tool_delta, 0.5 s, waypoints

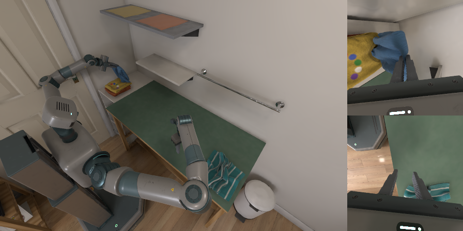R 63 842 504, 0 100 0, 83 0 56, 45. L -521 750 1331, 53 55 64, 35 -83 42, 8. Base. Camera 995, 1 73 68, 100 -2 0

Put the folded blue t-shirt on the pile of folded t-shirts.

L504359458495500500497 B500500500
